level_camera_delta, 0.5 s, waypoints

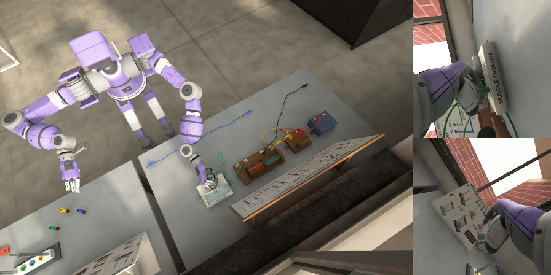R -680 915 244, -13 77 -63, 55 -47 -69, 13, tips 17 27 107, 17 67 108, 6 43 74, -10 40 66. L -73 1114 317, 86 46 -20, 20 5 98, 2, tips 16 -34 106, 19 -58 108, 7 -45 63, -10 -43 56. Base. Camera 1158, -10 88 45, 99 12 0

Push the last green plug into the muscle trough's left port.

R500500500500500500499t500500500i500499500m500500500r500500500 L501500500500500500515t501511501i499490499m500501506r500501505 B500500500
